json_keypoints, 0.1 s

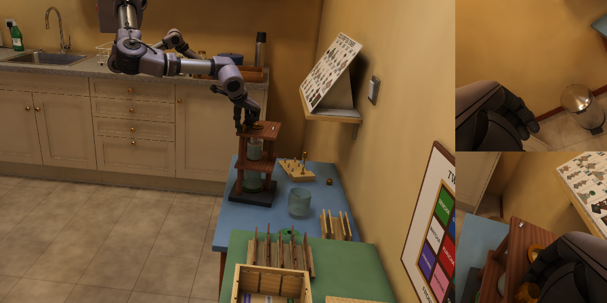R 431 -500 303, 0 -1 -100, 77 64 -1, 26, tips 15 26 124, 22 68 125, 5 67 125, -11 40 63, -27 38 57. L 346 284 320, 2 5 -100, -100 2 -2, 31, tips 15 -24 125, 23 -70 125, 5 -69 125, -11 -40 66, -27 -37 59. Base. Camera 99 -1790 792, 19 89 -40, 98 -19 5
{"right": {"points": [431.1, -498.8, 422.8, 413.4, -515.1, 303.0, 448.5, -485.7, 302.6], "thumb": [14.7, 26.3, 124.1], "index": [22.3, 67.6, 125.1], "middle": [5.0, 66.6, 124.8], "ring": [-11.4, 40.2, 62.6], "little": [-27.1, 37.6, 56.6]}, "left": {"points": [343.4, 278.2, 440.0, 321.0, 284.9, 319.6, 371.6, 283.9, 320.8], "thumb": [15.0, -23.9, 124.7], "index": [22.5, -69.7, 125.4], "middle": [5.0, -69.3, 124.8], "ring": [-11.3, -40.0, 65.8], "little": [-27.0, -37.4, 59.1]}, "base": [0.0, 0.0, 0.000]}

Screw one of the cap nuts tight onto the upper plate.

{"right": {"points": [431.7, -498.7, 423.8, 422.6, -520.0, 303.9, 441.2, -478.3, 303.7], "thumb": [14.2, 25.9, 124.6], "index": [22.2, 67.1, 125.0], "middle": [5.0, 66.8, 124.9], "ring": [-11.7, 40.2, 62.8], "little": [-27.6, 37.5, 56.8]}, "left": {"points": [343.5, 278.2, 440.1, 321.1, 284.8, 319.7, 371.9, 283.8, 320.9], "thumb": [15.0, -23.8, 124.7], "index": [22.6, -68.8, 125.4], "ring": [-11.6, -40.6, 65.4], "little": [-27.4, -37.2, 58.4]}, "base": [0.0, 0.1, 0.000]}
